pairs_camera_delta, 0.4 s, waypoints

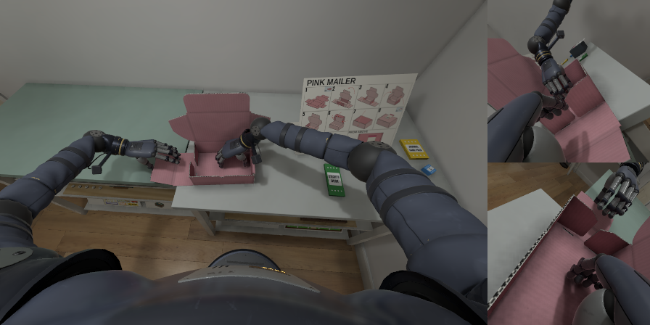R -43 9 750, 2 53 85, -100 2 2, 80, tips 15 -1 124, 21 94 125, 4 94 126, -12 95 122, -27 94 107. L -304 8 709, 43 47 77, -90 26 34, 96, tips 15 16 122, 21 -106 124, 4 -106 125, -13 -107 122, -28 -104 102. Base. Head 4 58. Camera 1459, 0 -53 -85

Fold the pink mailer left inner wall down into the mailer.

R: position x=+2 y=+6 z=+9 rotation rx=-0.6 ry=+1.7 rz=-1.0 grip=+6 thumb thumb_x=-1 thumb_y=+0 thumb_z=+0 index index_x=+0 index_y=+1 index_z=+0 middle middle_x=-2 middle_y=+11 middle_z=+0 ring ring_x=+0 ring_y=+0 ring_z=+0 little little_x=+0 little_y=+2 little_z=-1 | L: position x=+35 y=-10 z=-6 rotation rx=+0.7 ry=+9.7 rz=-5.7 thumb thumb_x=+1 thumb_y=-7 thumb_z=+2 middle middle_x=+0 middle_y=+0 middle_z=+0 ring ring_x=+0 ring_y=+0 ring_z=+0 little little_x=+0 little_y=+1 little_z=+1 | base forward=+0 left=+0 turn_left=+0.0 | head pan=-0.1 tilt=-0.1
